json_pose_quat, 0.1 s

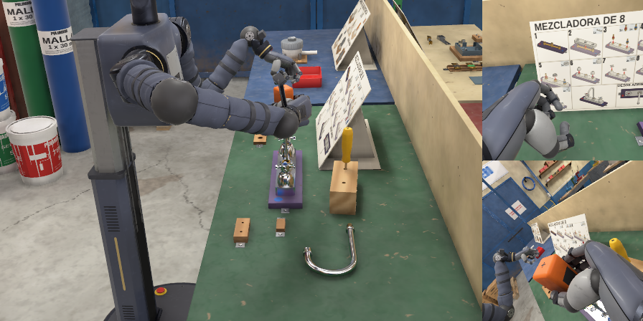R 433 -99 288, -49 84 -23, 87 50 0, 36, tips 13 21 124, 21 71 125, 4 73 125, -12 73 122, -28 73 109. L 428 389 173, 15 -48 -86, -95 -31 0, 11, tips 18 -29 106, 17 -66 108, 6 -44 74, -10 -40 66, -21 -39 59. Base. Camera 498 -1589 838, -11 89 -43, 99 10 -6
{"right": {"position": [0.433, -0.099, 0.288], "rotation": [0.539, -0.391, -0.678, -0.310], "gripper": 0.036, "thumb": [0.013, 0.021, 0.124], "index": [0.021, 0.071, 0.125], "middle": [0.004, 0.073, 0.125], "ring": [-0.012, 0.073, 0.122], "little": [-0.028, 0.073, 0.109]}, "left": {"position": [0.428, 0.389, 0.173], "rotation": [0.155, 0.780, -0.568, 0.210], "gripper": 0.011, "thumb": [0.018, -0.029, 0.106], "index": [0.017, -0.066, 0.108], "middle": [0.006, -0.044, 0.074], "ring": [-0.010, -0.040, 0.066], "little": [-0.021, -0.039, 0.059]}, "base": [0.000, 0.000, 0.000]}

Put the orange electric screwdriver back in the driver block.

{"right": {"position": [0.433, -0.098, 0.297], "rotation": [0.538, -0.391, -0.678, -0.311], "gripper": 0.021, "thumb": [0.015, 0.053, 0.114], "index": [0.021, 0.055, 0.121], "middle": [0.005, 0.066, 0.122], "ring": [-0.012, 0.068, 0.121], "little": [-0.027, 0.070, 0.109]}, "left": {"position": [0.428, 0.390, 0.173], "thumb": [0.018, -0.028, 0.106], "index": [0.018, -0.066, 0.108], "little": [-0.022, -0.039, 0.059]}}
